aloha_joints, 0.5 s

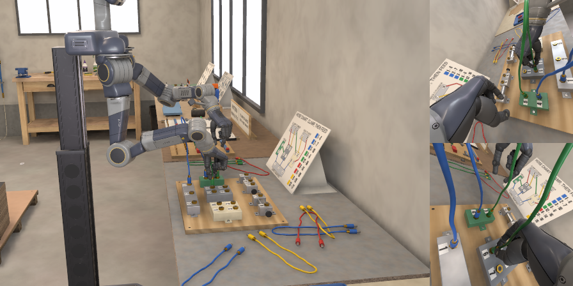R joints 48 8 -30 98 36 -87 -52, 431 -220 951, -5 5 -100, 76 65 -1, 0, tips 15 36 124, 16 55 125, 7 44 73, -10 40 64, -22 39 58. L joints 25 55 -79 88 56 -60 5, 484 -39 1034, -6 -5 -100, -59 81 -1, 14, tips 15 -26 124, 15 -67 125, 6 -43 74, -10 -40 66, -22 -39 59. Torso joints 741. Base. Camera 195 -1951 1524, 14 96 -25, 99 -14 -1
[0.433, 0.967, -1.387, 1.541, 0.975, -1.048, 0.087, 0.14, 0.015, -0.026, 0.124, 0.015, -0.067, 0.125, 0.006, -0.043, 0.074, -0.010, -0.040, 0.066, -0.022, -0.039, 0.059, 0.835, 0.140, -0.530, 1.713, 0.633, -1.510, -0.909, 0.00, 0.015, 0.036, 0.124, 0.016, 0.055, 0.125, 0.007, 0.044, 0.073, -0.010, 0.040, 0.064, -0.022, 0.039, 0.058, 0.741, 0.000, 0.000, 0.000]

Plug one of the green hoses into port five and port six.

[0.429, 0.969, -1.385, 1.535, 0.977, -1.047, 0.085, 0.14, 0.015, -0.026, 0.124, 0.015, -0.068, 0.125, 0.006, -0.043, 0.074, -0.010, -0.040, 0.066, -0.022, -0.039, 0.059, 0.837, 0.134, -0.526, 1.679, 0.634, -1.484, -0.937, 0.00, 0.016, 0.051, 0.121, 0.018, 0.040, 0.121, 0.007, 0.044, 0.067, -0.010, 0.040, 0.059, -0.021, 0.040, 0.055, 0.741, 0.000, 0.000, 0.000]
